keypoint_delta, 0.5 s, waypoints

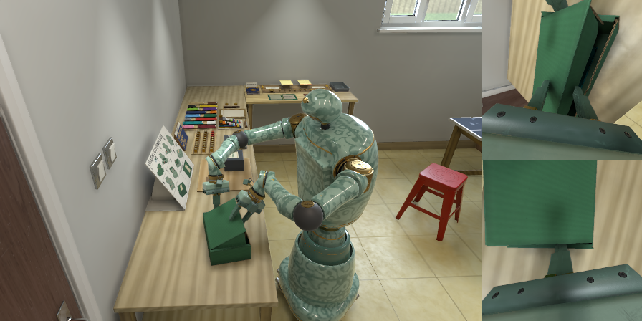R -109 904 1128, 1 94 -35, -89 -15 -44, 0. L -16 869 1013, -56 82 -13, 80 57 19, 47. Base. Camera 990, 0 50 86, 100 0 0

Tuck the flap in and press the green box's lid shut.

R500504499500501502500501502 L494503499516504505518519505 B500500500
